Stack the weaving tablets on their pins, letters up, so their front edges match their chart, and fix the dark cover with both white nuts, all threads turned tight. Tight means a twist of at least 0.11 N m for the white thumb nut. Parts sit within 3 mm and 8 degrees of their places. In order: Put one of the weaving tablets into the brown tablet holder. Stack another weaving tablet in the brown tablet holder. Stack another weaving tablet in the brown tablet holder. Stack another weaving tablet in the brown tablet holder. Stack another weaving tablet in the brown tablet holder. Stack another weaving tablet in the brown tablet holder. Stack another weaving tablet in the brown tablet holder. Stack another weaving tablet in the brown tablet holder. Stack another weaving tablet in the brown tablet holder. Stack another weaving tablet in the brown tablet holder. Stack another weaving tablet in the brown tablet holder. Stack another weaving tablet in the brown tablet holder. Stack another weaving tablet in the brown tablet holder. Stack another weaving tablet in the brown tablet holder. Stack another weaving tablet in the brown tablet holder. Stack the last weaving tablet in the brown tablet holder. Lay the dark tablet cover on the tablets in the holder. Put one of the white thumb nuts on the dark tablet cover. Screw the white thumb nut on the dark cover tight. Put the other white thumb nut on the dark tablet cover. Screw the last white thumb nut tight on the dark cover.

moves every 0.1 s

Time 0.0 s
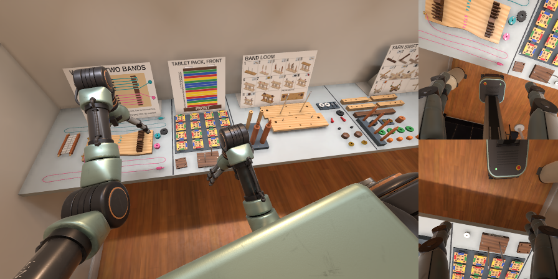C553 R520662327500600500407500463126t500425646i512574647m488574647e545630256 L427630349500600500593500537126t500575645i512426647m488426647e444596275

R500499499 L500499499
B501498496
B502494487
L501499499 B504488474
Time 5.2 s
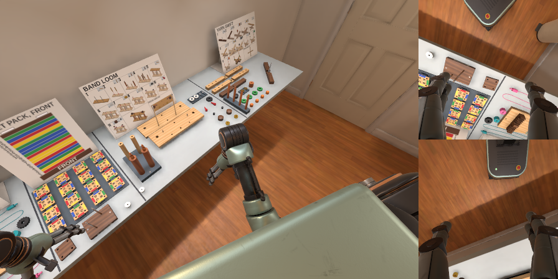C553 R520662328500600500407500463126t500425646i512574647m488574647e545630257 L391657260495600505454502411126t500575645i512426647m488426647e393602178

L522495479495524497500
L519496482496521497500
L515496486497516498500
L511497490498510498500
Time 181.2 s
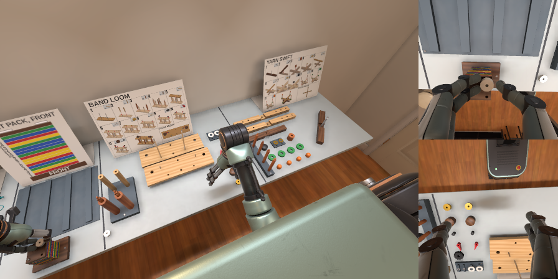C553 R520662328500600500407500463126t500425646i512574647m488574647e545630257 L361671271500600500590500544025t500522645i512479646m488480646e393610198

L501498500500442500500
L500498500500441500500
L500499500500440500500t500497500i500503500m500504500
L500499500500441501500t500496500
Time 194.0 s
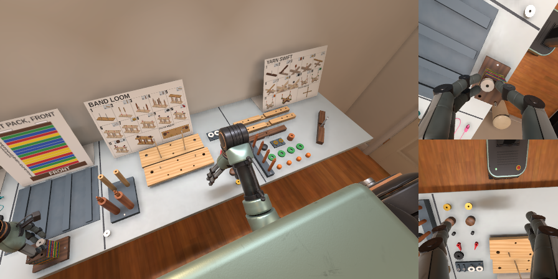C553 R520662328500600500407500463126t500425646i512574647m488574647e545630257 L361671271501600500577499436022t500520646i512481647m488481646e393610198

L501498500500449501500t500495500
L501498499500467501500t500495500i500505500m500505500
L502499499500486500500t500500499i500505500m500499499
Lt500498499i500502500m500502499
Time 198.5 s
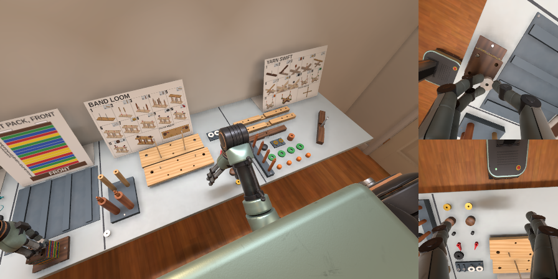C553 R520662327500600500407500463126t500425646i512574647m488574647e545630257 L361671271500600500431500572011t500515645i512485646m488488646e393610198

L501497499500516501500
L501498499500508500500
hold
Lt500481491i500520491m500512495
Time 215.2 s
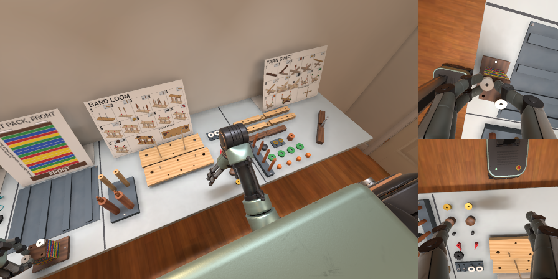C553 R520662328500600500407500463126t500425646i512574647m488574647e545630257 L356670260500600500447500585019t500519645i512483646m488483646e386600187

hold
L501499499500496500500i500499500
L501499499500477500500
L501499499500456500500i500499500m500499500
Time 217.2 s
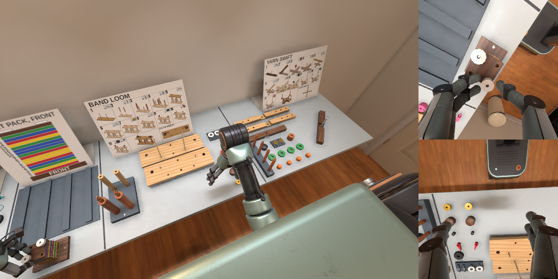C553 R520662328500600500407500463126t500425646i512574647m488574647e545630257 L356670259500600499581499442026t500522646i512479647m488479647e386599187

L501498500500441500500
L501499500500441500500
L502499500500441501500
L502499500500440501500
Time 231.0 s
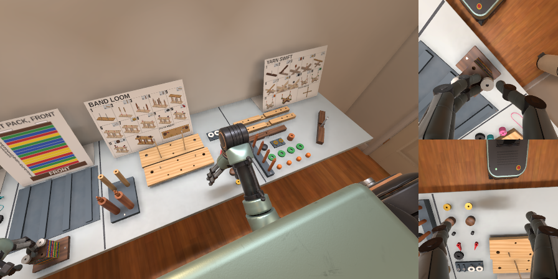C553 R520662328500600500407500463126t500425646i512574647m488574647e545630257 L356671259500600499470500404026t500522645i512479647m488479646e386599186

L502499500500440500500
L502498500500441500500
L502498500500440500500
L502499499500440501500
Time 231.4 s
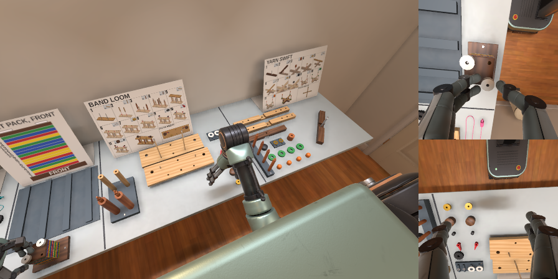C553 R520662328500600500407500463126t500425646i512574647m488574647e545630257 L356671259501600500550499413026t500522645i512479647m488479646e386599187

L502499500500440501500
L502499500500440500500
L502498500500441500500
L501499500500440500500
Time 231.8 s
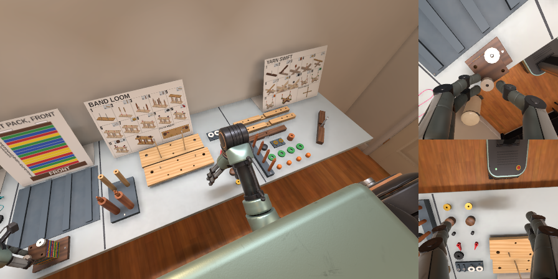C553 R520662328500600500407500463126t500425646i512574647m488574647e545630257 L356671259501600499598499479026t500522645i512479647m488479646e386599187

L501499500500441500500
L501499500500440500500
L501498500500440501500
L501498500500441501500
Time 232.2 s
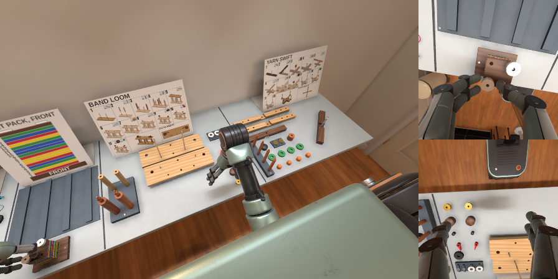C553 R520662328500600500407500463126t500425646i512574647m488574647e546630257 L356671259500600500581500559026t500522645i512479647m488479646e386599187

L501499500500440500500
L501499500500441500500t500497500i500505500m500504500
L501499500500439500500t500496500
L501498500500445501500t500496500i500506500m500505500
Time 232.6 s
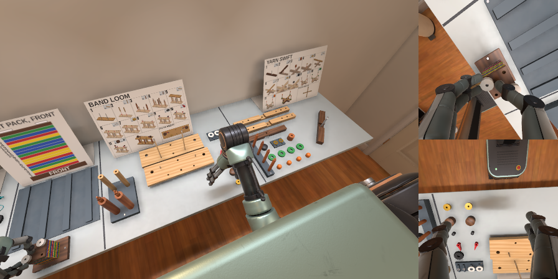C553 R520662328500600500407500463126t500425646i512574647m488574647e546630257 L356671260501600500511500599020t500519645i512483647m488482646e386600187

L501498499500464501500t500496500m500504500
L501498499500485500500t500499500i500502499m500501500
Lt500497498i500504498m500503498
Lt500494498i500505498m500504498
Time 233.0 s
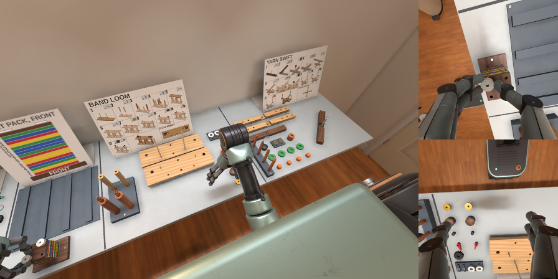C553 R520662328500600500407500463126t500425646i512574647m488574647e546630257 L356671259500600500489500599015t500517645i512485646m488484646e386599187

Li500504498
Lt500494498i500505498m500504499
L502498500m500505499
hold
L503497500
hold
L502498500
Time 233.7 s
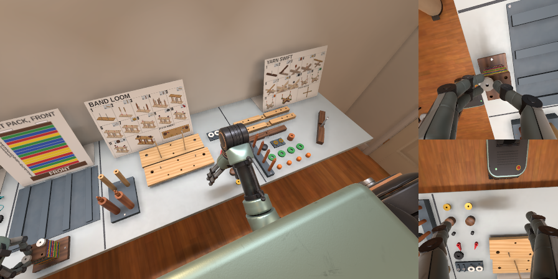C553 R520662328500600500407500463126t500425646i512574647m488574647e546630257 L356671260500600500489500599014t500516645i512485646m488485646e386600187

Lt500493498i500507498m500506498
L503498500500512500500t500491497i500508498m500507498
L503498500500534500500
L503498500500552500500i500509497
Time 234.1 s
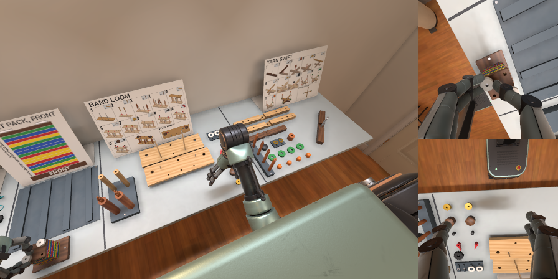C553 R520662328500600500407500463126t500425646i512574647m488574647e546630257 L356671260500600500518500598013t500516645i512485647m488485646e387600187

L503498499501559500500t500492497
L503498499501561500500t500493497i500508497
L503498499500561500500t500494498m500506498
L502498499500559500500i500507498
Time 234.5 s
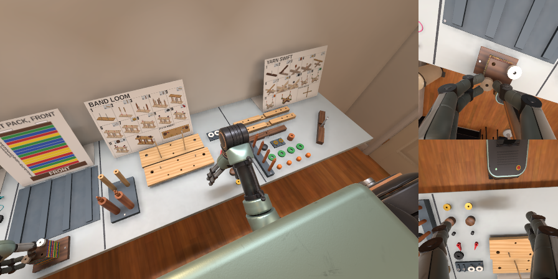C553 R520662328500600500407500463126t500425646i512574647m488574647e546630257 L357671260500600500586500552013t500516645i512485647m488485646e386600187

L502498499500560500500t500495498i500506498m500505498
L502498499501559500500t500494498i500507498
L502498499500560500500t500497499i500504499m500503499
L501498499500560500500
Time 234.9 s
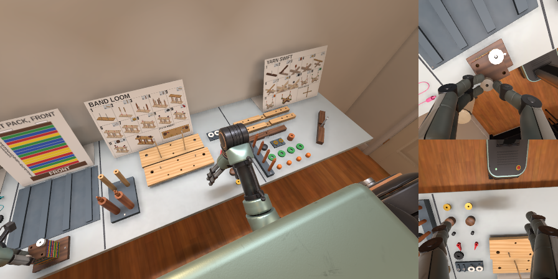C553 R520662328500600500407500463126t500425646i512574647m488574647e546630257 L357671259500600500596499472014t500516645i512485647m488485646e386599187

L501498499500561500500
L501498499500559500500i500505498
L501498499500559500500
L501498499500560500500i500504499m500503499
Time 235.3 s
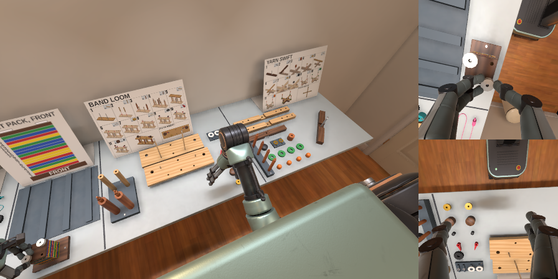C553 R520662328500600500407500463126t500425646i512574647m488574647e546630257 L356671259500600499544499410014t500517645i512486647m488485646e386599187

L501498499501560500500
L501498500500560500500
L501498500500560500500
L501498500500559500500
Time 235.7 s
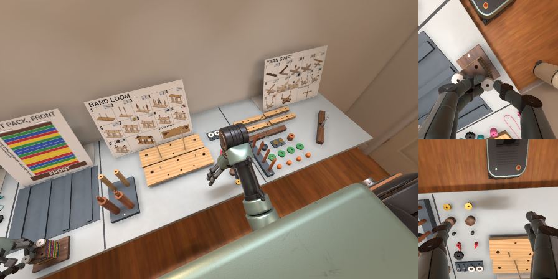C553 R520662328500600500407500463126t500425646i512574647m488574647e546630257 L356671259500600500463500407015t500517645i512486647m488485646e386599187

L501498500500560500500
L501498500500560500500
L501499501500560500500
L501499501501560500500i500503498m500501499
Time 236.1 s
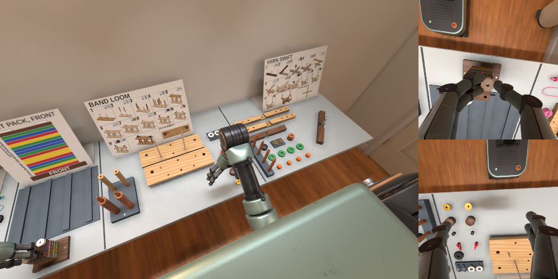C553 R520662328500600500407500463126t500425646i512574647m488574647e546630257 L356671259500600499406500466014t500517645i512486647m488486646e386599187

L501498501501560500500
L502498501500560500500t500495498
L502498501500559501500t500494497i500505498m500503499
L502498501500560500500t500497499i500503499m500502500
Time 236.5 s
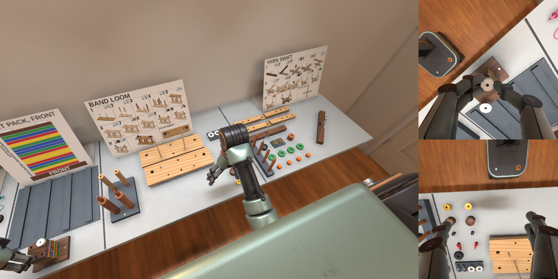C553 R520662328500600500407500463126t500425646i512574647m488574647e546630257 L356671259500600500411500546014t500517645i512486646m488485646e386600187

L502498501500559500500t500501500i500501500m500500501
L503498500500548500500t500502501i500499500m500498500
L502498500501524500500t500504501i500498500m500497500
L501499499500508500500t500504500i500497499m500495499
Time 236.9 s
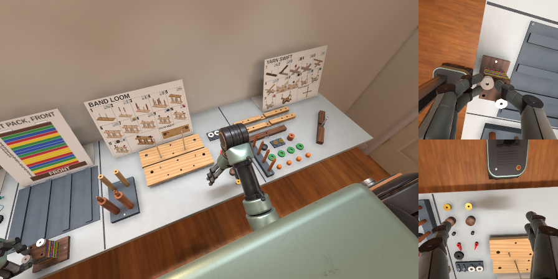C553 R520662328500600500407500463126t500425646i512574647m488574647e545630257 L356670260500600500447500585020t500520646i512482647m488483646e386600187

L501499499
Lm500498500
Li500497500m500499500
L501498499500487501500m500499501
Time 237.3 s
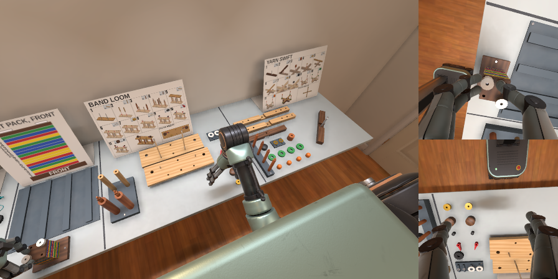C553 R520662328500600500407500463126t500425646i512574647m488574647e546630257 L356671260500600500447500585025t500522645i512480646m488480646e386600187

L501499499500465501500
L501499499500448500500
L501499499501442500500
L500498498500441500500
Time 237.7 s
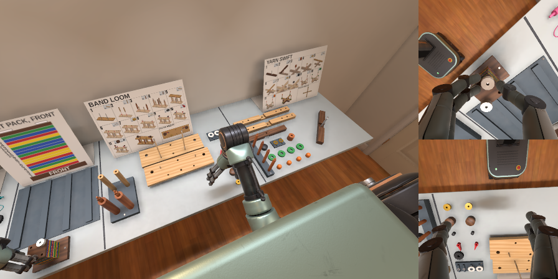C553 R520662328500600500407500463126t500425646i512574647m488574647e545630257 L356671260500600500405500530026t500522645i512479646m488479647e386600187

L501499498500441500500
L501499499500440500500
L502499499500441500500
L502498499500440500500
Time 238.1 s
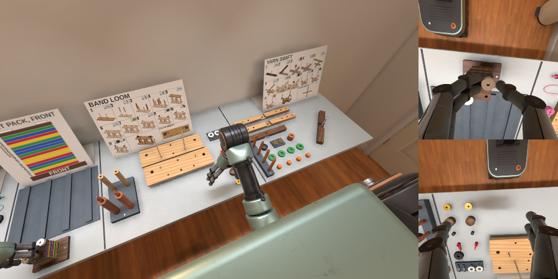C553 R520662328500600500407500463126t500425646i512574647m488574647e545630257 L356671259500600500414500449026t500522645i512479646m488479647e386599187

L502498498500441500500
L502499498500441500500
L502499499500441500500
L502499500500440500500
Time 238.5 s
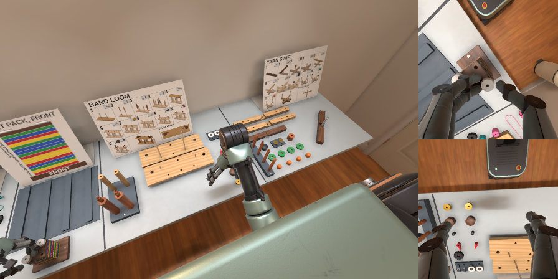C553 R520662328500600500407500463126t500425646i512574647m488574647e545630257 L356671259500600500479500402026t500522645i512479646m488479647e386599186

L502498500500442500500
L502499499500440500500
L502499499500441500500
L502499500500441500500
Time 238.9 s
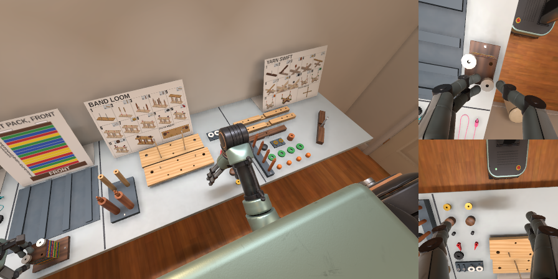C553 R520662328500600500407500463126t500425646i512574647m488574647e545630257 L356671259501600500558499419026t500522645i512479646m488479647e386599186

L502498500500440500500
L502498500500440501500t500492500i500508500m500505500
L501498500500441501500t500490500i500510500
L501499500500454500500t500495500i500505500m500505500
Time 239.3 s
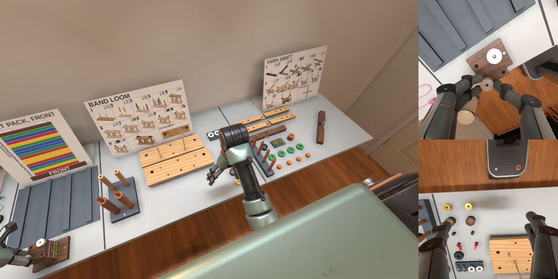C553 R520662328500600500407500463126t500425646i512574647m488574647e545630257 L356670259500600500599500487016t500516646i512485647m488482647e386599186

L501499500500474500500m500501500
Lt500491496i500506497m500508497
Lt500482492i500512495m500514495
Lt500477488i500516493m500518492
Lt500484493i500511496m500513495
Lt500485493m500512495
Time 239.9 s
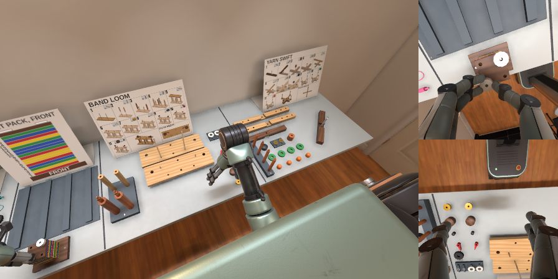C553 R520662328500600500407500463126t500425646i512574647m488574647e545630257 L357671259500600500600500500012t500515645i512486646m488484646e386600187

hold
hold
L500498499500523500500
L500498498500546500500
L500498498500559500500
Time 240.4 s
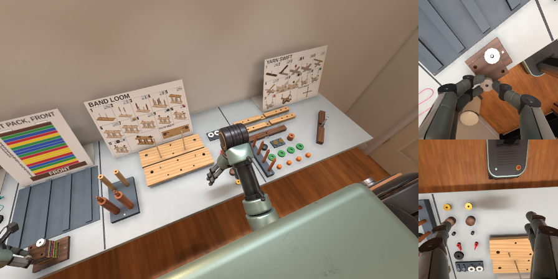C553 R520662328500600500407500463126t500425646i512574647m488574647e545630257 L356671259500600500592500462012t500515645i512486646m488485646e386599186

L500499499500560500500t500482492i500513495m500514495
L500499499500560500500t500479490i500515494m500516494
L500498499500559500500t500477488i500516493m500517493
L500498499500559500500
